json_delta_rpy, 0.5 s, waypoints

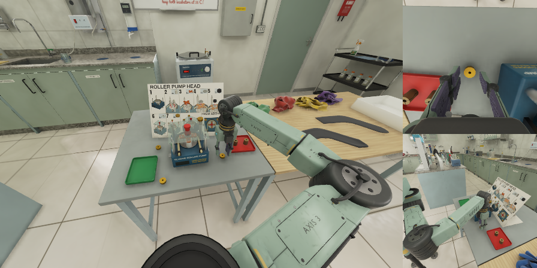R 659 -196 823, 0 0 -100, -2 100 0, 41. Base. Camera 239 -15 1311, 75 -13 -65, -18 -98 0

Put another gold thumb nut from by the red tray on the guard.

{"arm": {"position": {"x": 0.2, "y": -0.1, "z": -21.4}, "rotation": {"roll": 0.0, "pitch": 0.0, "yaw": -0.1}}, "base": {"forward": -0.1, "left": -0.1, "turn_left": 0.0}}
